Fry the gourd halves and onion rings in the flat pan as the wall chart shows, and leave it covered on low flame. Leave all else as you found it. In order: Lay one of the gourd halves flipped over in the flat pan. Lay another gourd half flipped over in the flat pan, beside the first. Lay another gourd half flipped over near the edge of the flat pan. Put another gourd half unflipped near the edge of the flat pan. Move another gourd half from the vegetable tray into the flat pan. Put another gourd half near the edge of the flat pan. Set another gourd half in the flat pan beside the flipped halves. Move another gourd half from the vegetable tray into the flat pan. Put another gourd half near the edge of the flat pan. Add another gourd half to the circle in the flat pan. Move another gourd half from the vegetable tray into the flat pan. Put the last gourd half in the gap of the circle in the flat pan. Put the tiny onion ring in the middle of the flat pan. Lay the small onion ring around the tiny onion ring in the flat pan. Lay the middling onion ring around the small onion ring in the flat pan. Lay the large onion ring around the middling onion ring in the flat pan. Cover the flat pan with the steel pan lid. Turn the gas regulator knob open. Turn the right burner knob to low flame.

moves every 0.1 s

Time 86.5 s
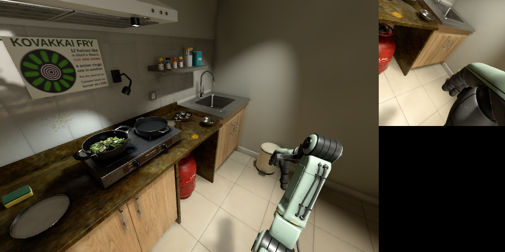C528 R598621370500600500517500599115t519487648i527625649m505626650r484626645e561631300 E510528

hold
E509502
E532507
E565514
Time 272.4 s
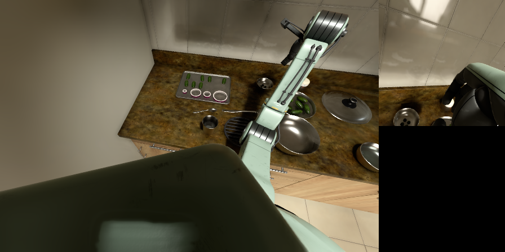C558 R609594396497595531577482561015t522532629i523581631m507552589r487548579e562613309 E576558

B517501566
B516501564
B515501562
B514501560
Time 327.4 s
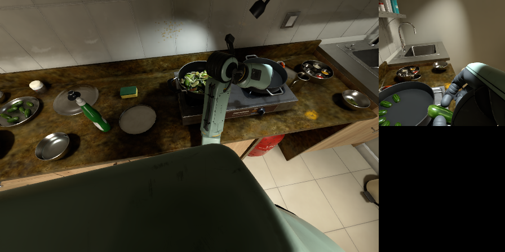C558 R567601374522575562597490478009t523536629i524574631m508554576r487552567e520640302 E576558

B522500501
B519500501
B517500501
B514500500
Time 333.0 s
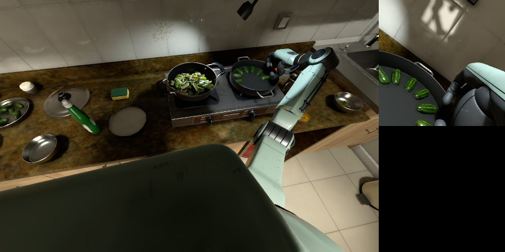C558 R606622415493595531483468593017t522531629i523581631m508552589r487549579e571609307 E576558

R513466485498515504500
R516471479498521506500
R517476476497523507500
R517476476497524507500
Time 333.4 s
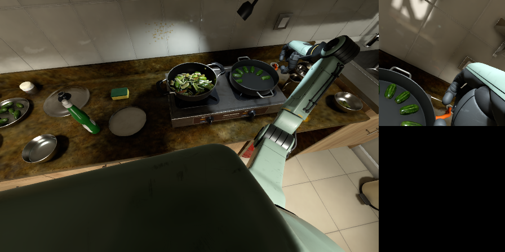C557 R613609406493595530513471595016t522532628i523581631m508552589r487549579e572611305 E576558

R517477476497524507500
R517478476498524507500
R516477476498524507500
R515478476498523507500
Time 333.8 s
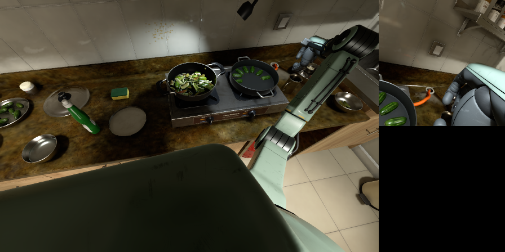C558 R620599396494595530549477584016t522532628i523581631m508552589r487549579e572611304 E576558

R512483482498518505500
R506492491498509502500
hold
hold
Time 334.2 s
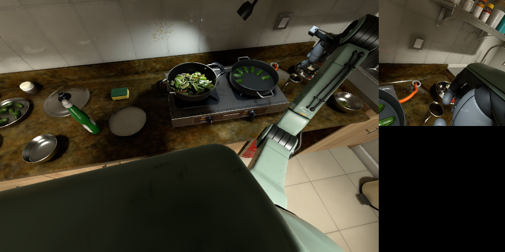C558 R623594391494595529563481575016t522532628i523581631m508552589r487549579e573609305 E576558

hold
hold
B498500500
B495500500
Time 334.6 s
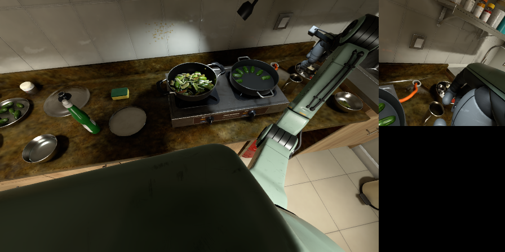C558 R623594391494596529563481575016t522532628i523581631m508552589r487549579e573609305 E576558

B492500500
B489500500
B486500499
B483500499
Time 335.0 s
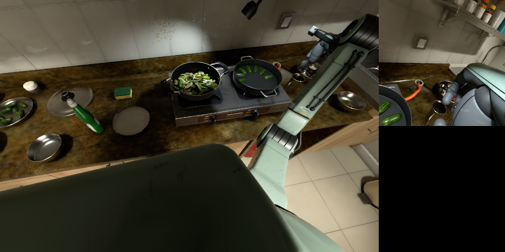C558 R623594391494596529563481575016t522532628i523581631m508552589r487549579e574609305 E576558

B481500499
B478500499
B476500499
B473500499
